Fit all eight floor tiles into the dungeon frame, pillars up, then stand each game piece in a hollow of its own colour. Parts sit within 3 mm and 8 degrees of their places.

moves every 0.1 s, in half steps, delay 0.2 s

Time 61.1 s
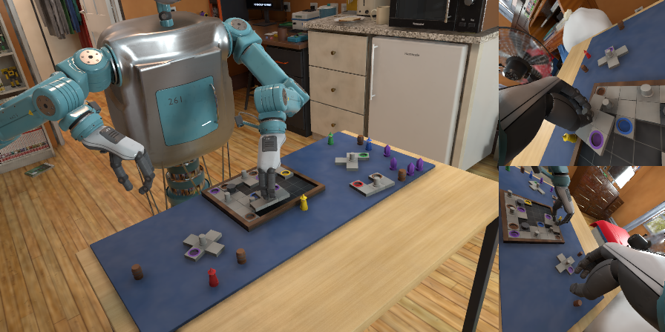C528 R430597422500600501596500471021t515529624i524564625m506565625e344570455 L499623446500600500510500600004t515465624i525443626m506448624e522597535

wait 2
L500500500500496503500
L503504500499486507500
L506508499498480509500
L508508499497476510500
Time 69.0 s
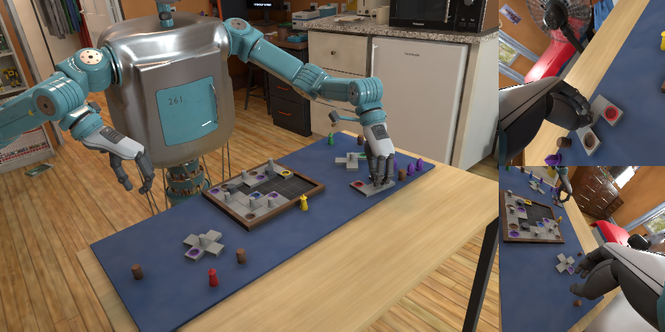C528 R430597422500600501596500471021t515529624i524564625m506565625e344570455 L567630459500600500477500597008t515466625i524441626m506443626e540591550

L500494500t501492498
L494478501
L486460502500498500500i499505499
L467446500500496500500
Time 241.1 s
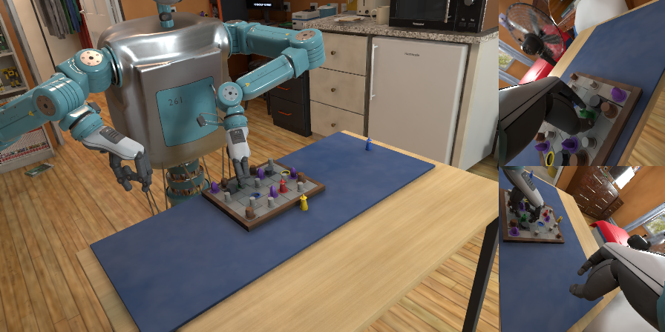C528 R430597422500600500596500471012t515528624i515567626m507543574e344571455 L481628471500600500476500597013t515472624i515433625m506456570e536561532

L504456498500502500500m500500502e505466504
L515454491500510500500m500500502
L528462481500520500500m500500502
L550478465500534500500m500500502
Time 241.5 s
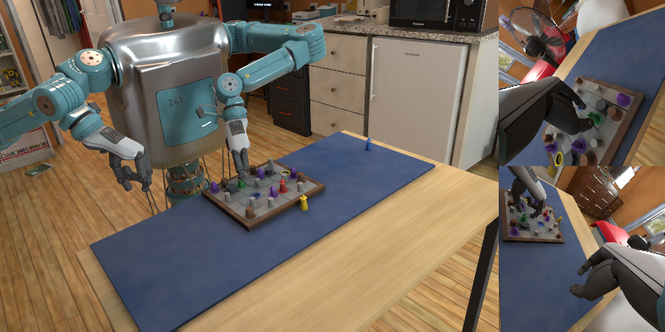C528 R430597422500600500596500471012t515528624i515567626m507543574e344571455 L482621470500600500478500597012t515472624i515434625m506456572e537557533

L566492455501546498500
L575498450503552500500e520488526
L576500448500552500500e512486517
L573498448497550500500
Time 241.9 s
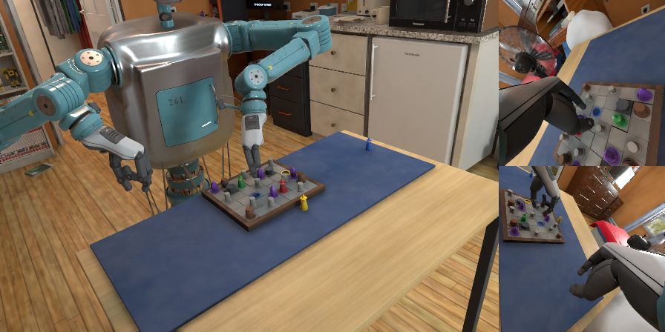C528 R430597422500600500596500471012t515528624i515567626m507543574e344571455 L492617463501600501505499600012t515472624i515434625m506456574e542553539

L572498450498548499500
L569500450500548500500
L566506455500548500500
L558510462498542499500
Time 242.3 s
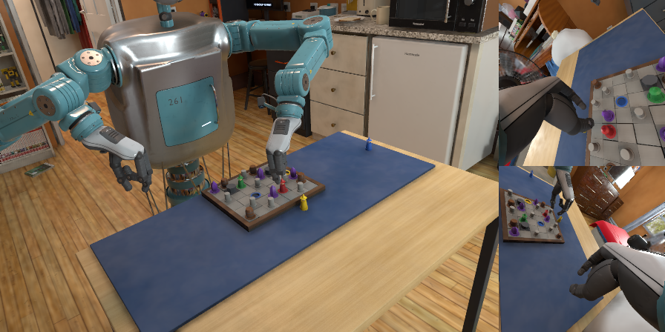C528 R430597422500600500596500471012t515528624i515567626m507543574e344571455 L508616452501600501539499592012t515472624i515434625m506456574e543554540

L538518474497530500500
L521520486498516499500
L509516495
L504508498
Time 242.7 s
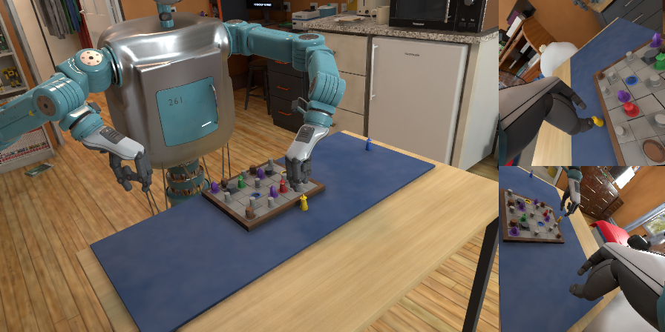C528 R430597422500600500596500471012t515528624i515567626m507543574e344571455 L518619445499600500562500579012t515472624i515434625m506456574e536564533

L500506500500500500500
L500502500
hold
hold
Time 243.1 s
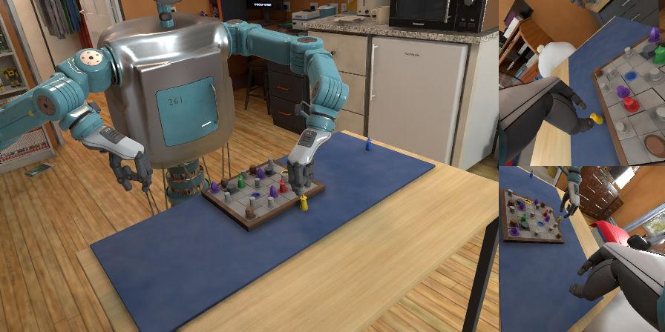C528 R430597422500600500596500471012t515528624i515567626m507543574e344571455 L519621444500600500563500578012t515472624i515434625m506456574e535565532

hold
L501502498t500501500i500499500
L501506498
L500514500
L498520499
L498528499
